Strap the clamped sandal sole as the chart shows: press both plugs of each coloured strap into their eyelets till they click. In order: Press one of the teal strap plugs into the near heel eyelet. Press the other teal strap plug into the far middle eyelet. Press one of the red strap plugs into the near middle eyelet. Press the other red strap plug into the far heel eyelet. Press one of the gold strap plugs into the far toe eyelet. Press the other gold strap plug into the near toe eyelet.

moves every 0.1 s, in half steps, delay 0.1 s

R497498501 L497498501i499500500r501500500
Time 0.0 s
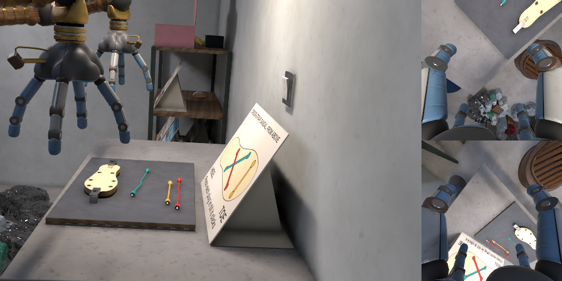C514 R432556476500600500496500600196t500390679i609500679m500609679r391500679e357499404 L424551644500600500504500400195t500610679i610500679m500390679r390500679e341495707

Rt500506500i494500500m500494500r506500500 L499500497t500494500i494500500m500506500r506500500
Rt500512500i489500500m500489500r511500500 L501504494500502500500t500488500i488500500m500512500r512500500
Rt500511500i489500500m500489500r511500500 L506510487500506500500t500489500i488500500m500511500r512500500
Rt500508500i489500500m500489500r511500500 L509514482500510500500t500491500i489500500m500511500r511500500
Rt500505500i489500500m500489500r511500500 L514518478500512500500t500494500i489500500m500511500r511500500
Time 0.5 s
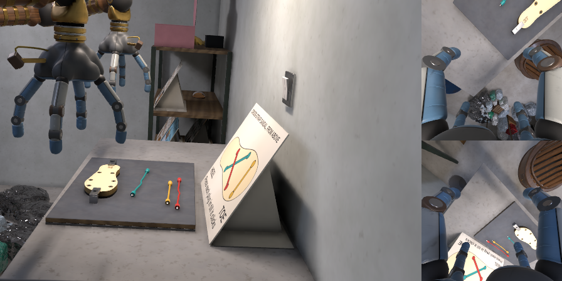C514 R432556476500600500496500600178t500401679i599500679m500599679r401500679e357499404 L425553642500600500502500400178t500599679i598500679m500401679r402500679e343496706

Rt500505500i489500500m500489500r511500500 L515520476501512498500t500495500i489500500m500511500r511500500
Rt500506500i489500500m500489500r511500500 L513520475501512498500t500494500i489500500m500511500r511500500
Rt500507500i489500500m500489500r511500500 L513520475500512500500t500493500i489500500m500511500r511500500
Rt500508500i489500500m500489500r511500500 L513520475498512499500t500492500i489500500m500511500r511500500
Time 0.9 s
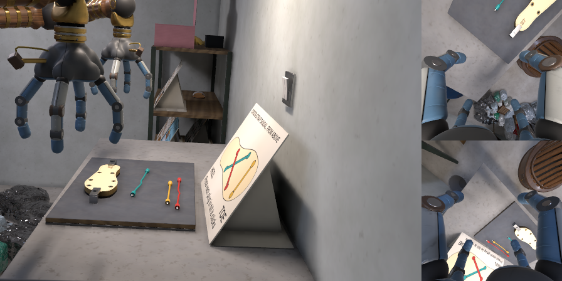C514 R432556476500600500496500600158t500409679i586500679m500586679r414500679e357499404 L428557637500600501492500400157t500591679i585500679m500414679r415500679e348498703

Rt500508500i489500500m500489500r511500500 L515520476498512499500t500492500i489500500m500511500r511500500
Rt500509500i489500500m500489500r511500500 L515520476501512498500t500491500i488500500m500511500r512500500
Rt500509500i489500500m500489500r511500500 L513520475501514498500t500491500i488500500m500512500r512500500e523508481
Rt500509500i488500500m500488500r512500500 L513520475500514500500t500491500i488500500m500512500r512500500e524506480
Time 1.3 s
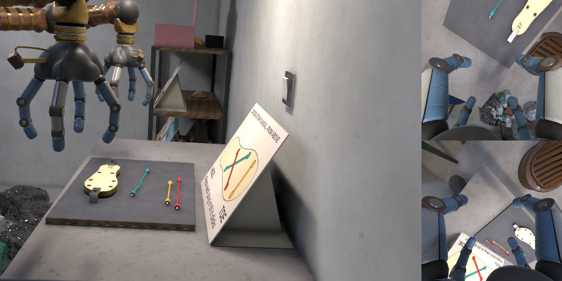C514 R432556476500600500496500600134t500419679i572500679m500572679r428500679e357499404 L432562632500600500483500401133t500580679i571500679m500428679r429500679e353502699

Rt500509500i488500500m500488500r512500500 L514520478500512500500t500491500i488500500m500512500r512500500
Rt500510500i488500500m500488500r512500500 L515520476498512499500t500489500i488500500m500512500r512500500
Rt500511500i487500500m500487500r513500500 L515520476498512499500t500488500i488500500m500513500r512500500
Rt500512500i487500500m500487500r513500500 L515520476501512498500t500488500i487500500m500513500r513500500
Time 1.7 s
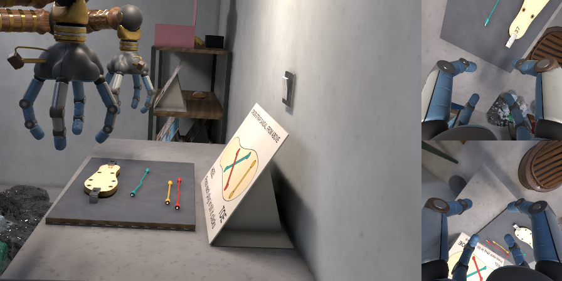C514 R432556476500600500496500600108t500431679i558500679m500558679r442500679e357499404 L436567626500600500473500404106t500568679i557500679m500442679r443500679e357503695

Rt500512500i487500500m500487500r513500500 L513520475501512498500t500487500i487500500m500513500r513500500
Rt500513500i487500500m500487500r513500500 L513520475500512500500t500487500i487500500m500513500r513500500
Rt500513499i487500499m500487499r513500499 L515520476498512499500t500487500i487500500m500513500r513500500
Rt500513499i486500499m500486499r514500499 L514520478499512497500t500487500i487500500m500513500r513500500
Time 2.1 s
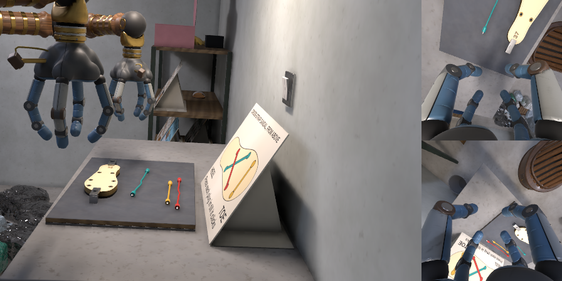C514 R432556476500600500496500600076t500447679i543500679m500543679r457500679e357499404 L439572621499600500464500407074t500552679i542500679m500458679r458500679e362506691

Rt500513500i494500500m500494500r506500500 L512520477501512498500t500487499i487500499m500514499r513500499
Rt500512500i495500500m500495500r505500500 L515518476500512500500t500487499i493500499m500507499r507500499e523504474
Rt500512500i497500500m500497500r503500500 L515520476500512500500t500487499i494500499m500506499r506500499
Rt500502499i493500498m500493498r507500498 L515520476501512498500t500489500m500504500
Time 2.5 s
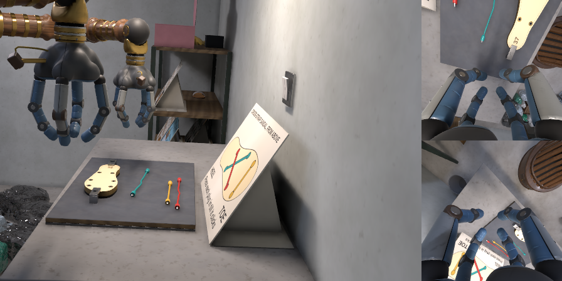C514 R432556476500600500496500600049t500463679i532500679m500532679r468500679e357499404 L443577615500600500455500411043t500535679i527500679m500473679r473500679e366508686

Rt500508495i482500492m500482492r518500492 L515520476498512499500t500497498i490500496m500511496r510500496
Rt500501499i498500499m500498499r502500499 L514520478498512499500t500500501i499500500m500502500r501500500
Rt500508498i493500497m500493497r507500497 L512520477501512498500t500498499i497500499m500503498r503500499
Rt500512496i489500494m500489494r511500494 L513520475501514498500t500488496i488500494m500512494r512500494
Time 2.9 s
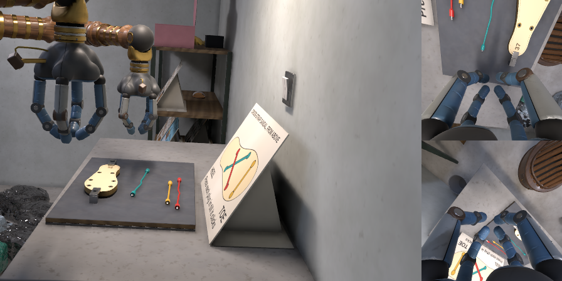C514 R432556476500600500496500600028t500472676i519500675m500519675r481500675e357499404 L447582610500600500447500415027t500527678i521500677m500480677r479500677e370511681

Rt500514493i483500490m500483490r517500490 L515520476498514499500t500499500i502500501m500497501r498500501
Rt500493504i510500505m500510505r490500505 L514520478498512499500t500499500i498500500m500501500r502500500
Rt500489507i517500509m500517509r483500509 L514520478500512500500t500504503i509500504m500491504r491500504
R497498501 L514520478500512500500
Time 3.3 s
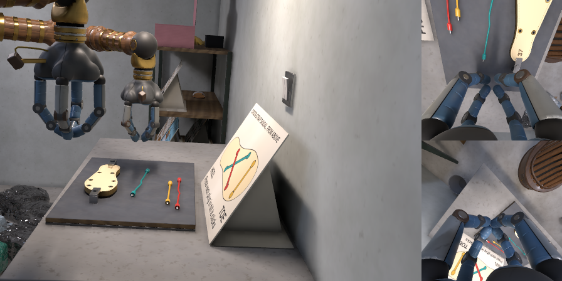C514 R432556476500600500496500600012t500482673i512499671m500513671r488499671e357499404 L451587604500600500439500421021t500522677i519500676m500481676r481500676e374514676

L514520478499512497500i505500502r495500502e517506473
L515520476499512497500m500498501
Rm500501500 L515518476501512498500
L513520480500512500500
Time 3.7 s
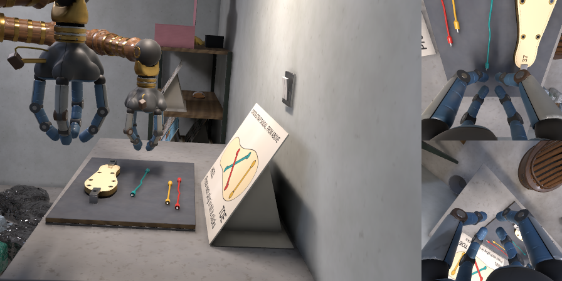C514 R432556476500600500496500600037t500471679i528500679m500528679r472500679e357499404 L455591599500600500431500427027t500523679i524500678m500477678r476500678e378515670

L511520483498510499500
L507520488498506499500
L501516494501504498500
L498512499
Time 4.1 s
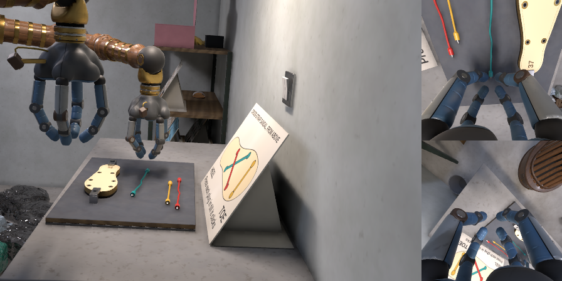C514 R432556476500600500496500600038t500471679i528500679m500528679r472500679e357499404 L457596595500600500426500433028t500524679i524500679m500476679r476500679e380518666

L497508501
hold
hold
hold
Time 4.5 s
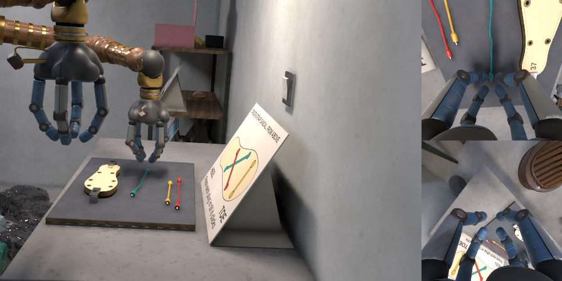C514 R432556476500600500496500600038t500471679i528500679m500528679r472500679e357499404 L458599594500600500425501433028t500524679i524500679m500476679r476500679e380520665

hold
hold
R495496504 L496496502
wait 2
L498500503
L498506503
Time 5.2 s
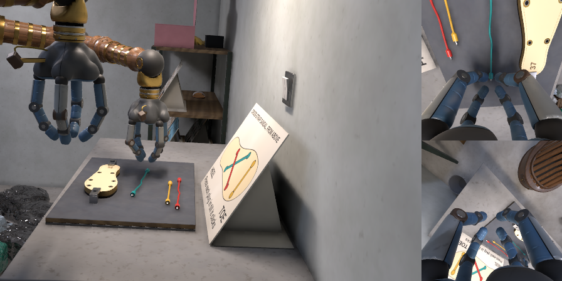C514 R431556476500600500496500600038t500471679i528500679m500528679r472500679e357499404 L457598595500600500426501433028t500524679i524500679m500476679r476500679e380519665

L499514502
L499522502
L500528504e504514490
L498526503e504512490
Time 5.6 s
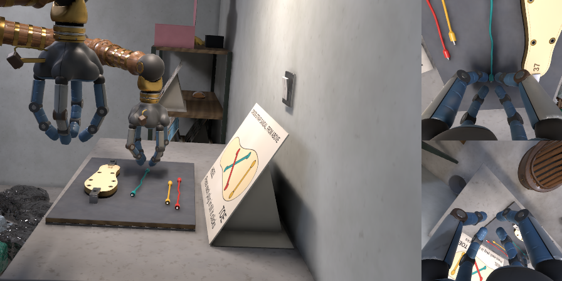C514 R432556476500600500496500600038t500471679i528500679m500528679r472500679e357499404 L458602595500600500426501433028t500524679i524500679m500476679r476500679e380521665

L497520501e504512490
L497516501
L497514501
L499512502
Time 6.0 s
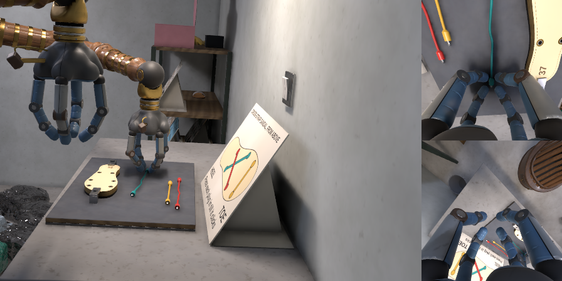C514 R432556476500600500496500600038t500471679i528500679m500528679r472500679e357499404 L458607595500600500426500433028t500524679i524500679m500476679r476500679e380523665

L499510502
L498506503
Lt500501500
L498506503500500500500
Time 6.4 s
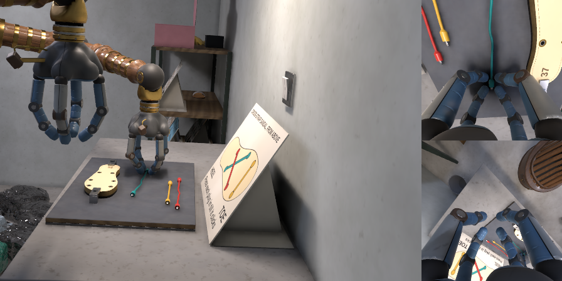C514 R431556476500600500496500600038t500471679i528500679m500528679r472500679e357499404 L458609595500600500425500433027t500523678i524500679m500476679r476500679e380525664

Lt500496500i496500500m500504500r504500500
hold
Li496500500m500504500r504500500
Lt500496500i495500500m500505500r504500500
Lt500496500r504500500
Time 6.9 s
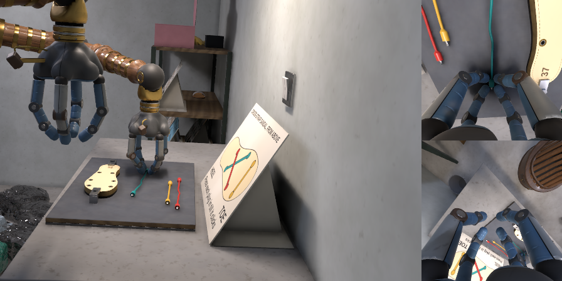C514 R431556476500600500496500600038t500471679i528500679m500528679r472500679e357499404 L458609595500600500425500433020t500519678i520500679m500480679r480500678e380525664

Lt500496500i496500500m500504500r504500500
L497506501t500501500i495500500m500499500r500499500
Lt500499500i499500500m500501500r501500500
Lt500497498i496500497m500506497r505500497
